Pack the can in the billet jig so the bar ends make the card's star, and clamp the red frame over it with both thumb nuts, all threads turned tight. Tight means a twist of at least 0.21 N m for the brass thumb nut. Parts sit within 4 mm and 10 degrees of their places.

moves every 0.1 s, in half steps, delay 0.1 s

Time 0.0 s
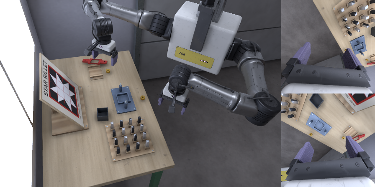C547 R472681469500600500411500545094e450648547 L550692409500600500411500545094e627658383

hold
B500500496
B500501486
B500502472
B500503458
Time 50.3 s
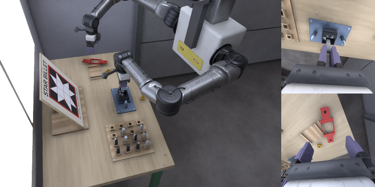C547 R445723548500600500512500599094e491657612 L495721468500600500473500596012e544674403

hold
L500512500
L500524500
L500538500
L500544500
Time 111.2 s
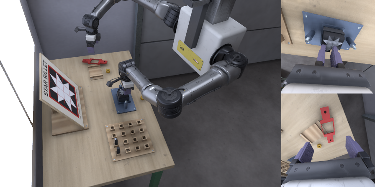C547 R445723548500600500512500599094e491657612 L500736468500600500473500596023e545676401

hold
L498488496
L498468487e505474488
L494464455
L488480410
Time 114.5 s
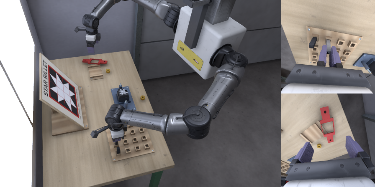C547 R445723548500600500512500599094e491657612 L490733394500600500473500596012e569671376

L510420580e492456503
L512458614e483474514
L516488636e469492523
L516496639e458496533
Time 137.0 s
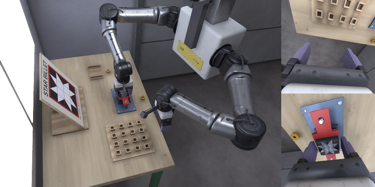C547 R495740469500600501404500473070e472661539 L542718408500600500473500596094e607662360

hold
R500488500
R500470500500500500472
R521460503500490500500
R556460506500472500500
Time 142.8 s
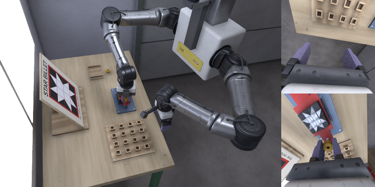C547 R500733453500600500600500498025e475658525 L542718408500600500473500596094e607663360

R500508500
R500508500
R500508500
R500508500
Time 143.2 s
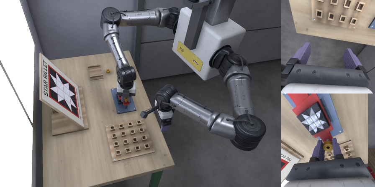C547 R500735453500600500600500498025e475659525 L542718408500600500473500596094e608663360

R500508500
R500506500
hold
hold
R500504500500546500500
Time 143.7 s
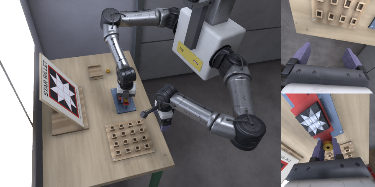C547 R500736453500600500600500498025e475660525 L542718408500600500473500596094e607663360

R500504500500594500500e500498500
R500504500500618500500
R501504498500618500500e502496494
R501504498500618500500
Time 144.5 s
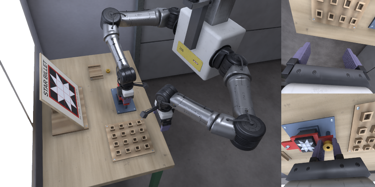C547 R500736453500600500510500400025e475659525 L542718408500600500473500596094e607663360

R501504498500620500500
R501504498500620500500e502496494
R501504498500620500500
R501504498500618500500e502498494
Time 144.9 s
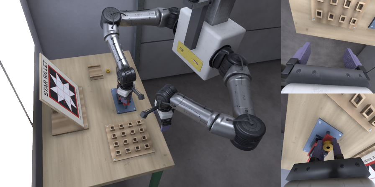C547 R500736453500600500432500426025e476658524 L542718408500600500473500596094e607663360

R500504497500618500500
R500504497500618500500e502496494
R500504497500618500500
R498504499500618500500e501494498
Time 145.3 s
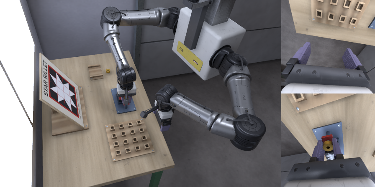C547 R500736453500600500400500500025e476657524 L542718408500600500473500596094e607663360

R498504499500620500500
R498504499500620500500e501494498
R498504499500618500500
R498504499500618500500e504492493
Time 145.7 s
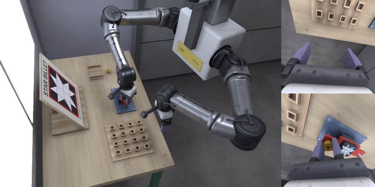C547 R500736453500600500433500574025e476656523 L542718408500600500473500596094e608663360

R498504499500618500500
R500504500500620500500
R500504500500620500500e501494498
R500504500500618500500
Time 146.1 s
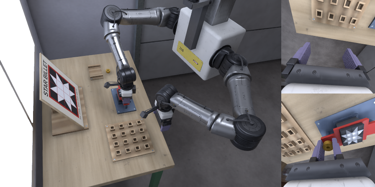C547 R500736453500600500511500599025e477654523 L542718408500600500473500596094e607663360

R500504500500610500500e503490497
R500504500500572500500
R500504500500530500500
hold
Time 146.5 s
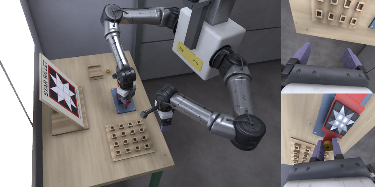C547 R500736453500600500565500576025e477653522 L542718408500600500473500596094e608663360

R500504500500502500500
hold
R500500500500500500500
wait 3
R500500500500500500510
R500500500500500500508
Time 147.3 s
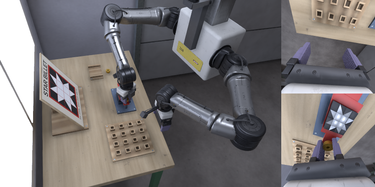C547 R500736453500600500567500574025e477653522 L542718408500600500473500596094e607663360

hold
hold
R500500500500496500500
R500502500500460500500
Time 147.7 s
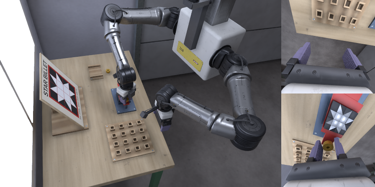C547 R500736453500600500567500575033e477653522 L542718408500600500473500596094e607663360

R500504500500414500500
R500504500500384500500e497510503
R501500498500374500500
R500498497500374500500e499504502
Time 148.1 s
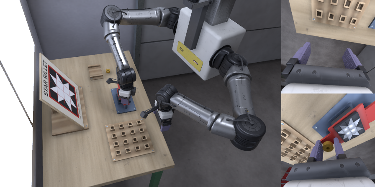C547 R500737453500600500501500600033e476655523 L542718408500600500473500596094e607663360

R500500500500374500500
R500502500500374500500e499506502
R500502500500374500500
R500500500500374500500e499506502
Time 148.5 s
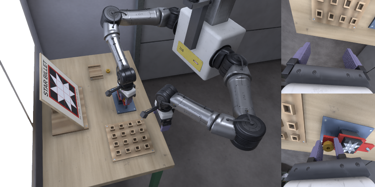C547 R500737453500600500429500571033e476656523 L542718408500600500473500596094e607663360

R500500500500374500500
R500500500500374500500e500502500
R500500500500374500500
R500498500500374500500
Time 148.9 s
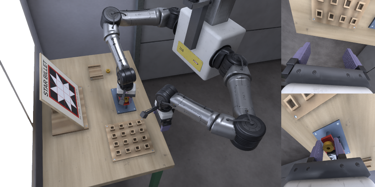C547 R500737453500600500402500478033e476658524 L542718408500600500473500596094e607663360

R500500500500374500500e499504502
R500500500500374500500
R500500500500374500500
R500500500500374500500e500502500
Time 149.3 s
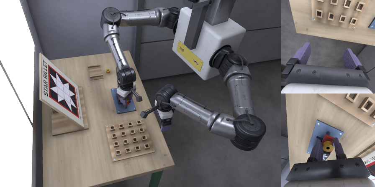C547 R500736453500600500456500410033e475659524 L542718408500600500473500596094e607663360

R499500502499374502500
R500500500499374502500
R500500500500374500500e500502500
R500500500500374500500
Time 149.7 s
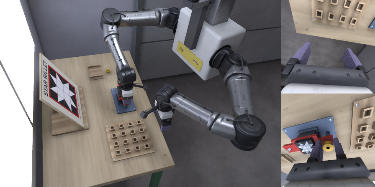C547 R500737453500600500543500410033e475660525 L542718408500600500473500596094e607663360

R500500500500374500500
R502502501500374500500e499506502
R500500500500378500488
R498498499500416500500
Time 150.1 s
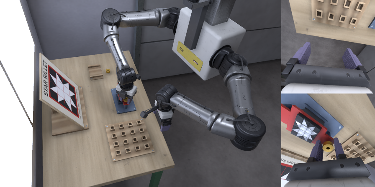C547 R500737453500600500597500477033e475661525 L542718408500600500473500596094e607663360

R500500500500462500500
hold
hold
hold
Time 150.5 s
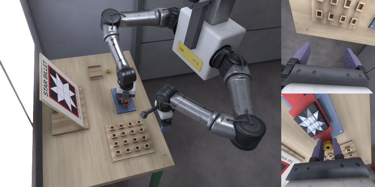C547 R500736453500600500600500493026e475661525 L542718408500600500473500596094e607663360

R500502500500504500500
R500502500500540500500e501492498
R500502500500588500500
R500502500500618500500
R500502500500626500500e500498500
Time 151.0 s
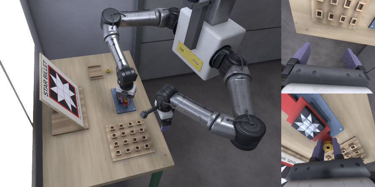C547 R500736453500600500590500455026e475660525 L542718408500600500473500596094e607663360

R500502500500628500500
R500502500500628500500e501490498
R500502500500628500500
R501502498500626500500
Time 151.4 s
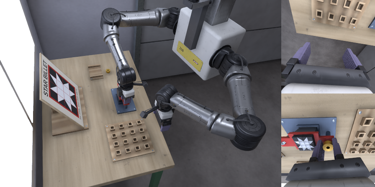C547 R500736453500600500520500402026e475659525 L542718408500600500473500596094e607663360

R501502498500626500500e500498500
R501502498500626500500
R501502498500626500500e501492498
R501502498500626500500
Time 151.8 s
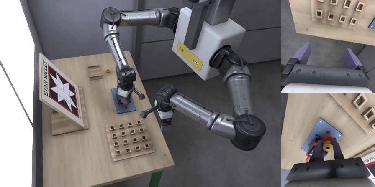C547 R500736453500600500436500423026e476658524 L542718408500600500473500596094e607663360

R501502498500626500500e501492498
R501502498500626500500
R501502498500626500500
R500502497500626500500e501494498
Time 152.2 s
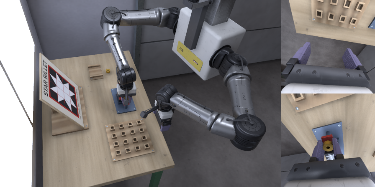C547 R500737453500600500400500502026e476658524 L542718408500600500473500596094e607663360

R500502497499626502500
R500502497499626502500
R500502497500626500500e501494498
R498502499500626500500
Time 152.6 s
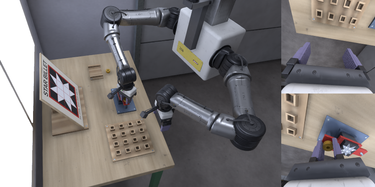C547 R500737453500600500439500579026e476656523 L542718408500600500473500596094e608663360

R498502499500626500500e501492498
R498502499499626502500
R498502499499626502500e503488497
R498502499500622500510
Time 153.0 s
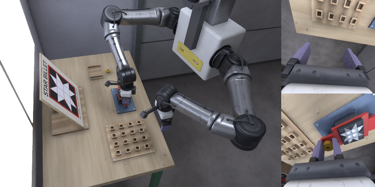C547 R500737453500600500524500597026e477655523 L542718408500600500473500596094e608663360

R500500500500586500507
R500500500500540500500
hold
hold
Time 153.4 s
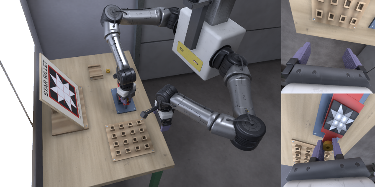C547 R500737453500600500568500574026e477654522 L542718408500600500473500596094e607663360

hold
hold
hold
R500500500500496500500
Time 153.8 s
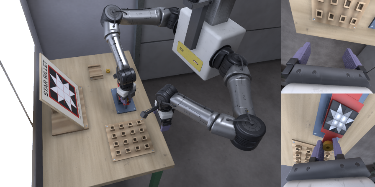C547 R500737453500600500568500574032e477654522 L542718408500600500473500596094e607663360

R500500500500460500500e500498500
R500500500500412500500
R500500500500382500500e499506502
R500502500500376500500
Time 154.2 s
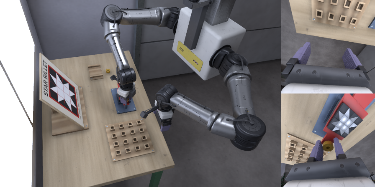C547 R500737453500600500533500594033e477655523 L542718408500600500473500596094e607663360

R500500500500374500500e499506502
R500500500500374500500
R498500499500374500500e499506502
R500500500500374500500
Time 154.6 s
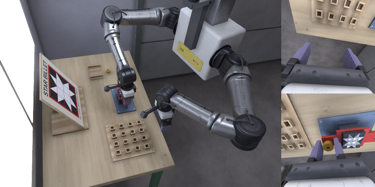C547 R500737453500600500447500585033e476656523 L542718408500600500473500596094e607663360

R500500500500374500500e499506502
R500500500500376500500
R499500502500374500500e500502500
R500500500500374500500
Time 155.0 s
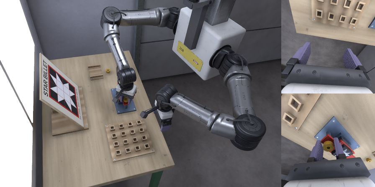C547 R500737453500600500401500512033e476658524 L542718408500600500473500596094e607663360

R500500500500374500500
R500500500500374500500e499506502
R500500500500374500500
R500500500500374500500e500500500
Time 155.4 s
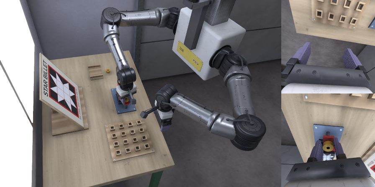C547 R500737453500600500429500430033e475659524 L542718408500600500473500596094e607663360

R500502500500374500500
R500500500500374500500e500502500
R500500500500374500500
R500500500500374500500e500500500
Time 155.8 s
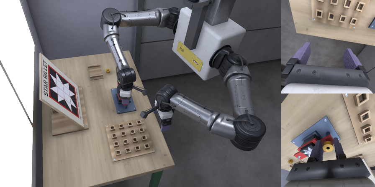C547 R500737453500600500510500401033e475660525 L542718408500600500473500596094e607663360

R500500500500374500500
R500500500500374500500
R500500500500374500500e500502500
R500500500500376500488
